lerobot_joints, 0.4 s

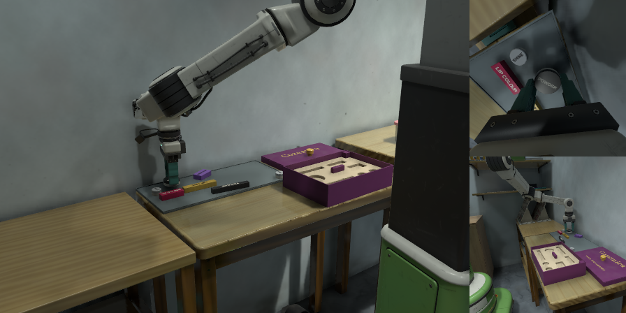R joints -73 59 95 71 -62 -76 90, 769 249 39, 0 1 -100, 100 -5 0, 50. Torso joints 484. Base. Camera -523 523 535, 89 -33 -31, -36 -93 -2
{"j1.pos": -73.5, "j2.pos": 59.3, "j3.pos": 95.4, "j4.pos": 71.1, "j5.pos": -61.6, "j6.pos": -76.1, "j7.pos": 90.1, "grip.pos": 53, "t1.pos": 483.9, "forward.pos": 0.0, "left.pos": 0.0, "turn_left.pos": 0.0}

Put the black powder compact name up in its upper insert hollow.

{"j1.pos": -77.5, "j2.pos": 60.2, "j3.pos": 97.5, "j4.pos": 87.9, "j5.pos": -60.0, "j6.pos": -82.8, "j7.pos": 78.4, "grip.pos": 50, "t1.pos": 483.9, "forward.pos": 0.2, "left.pos": -0.1, "turn_left.pos": 0.0}
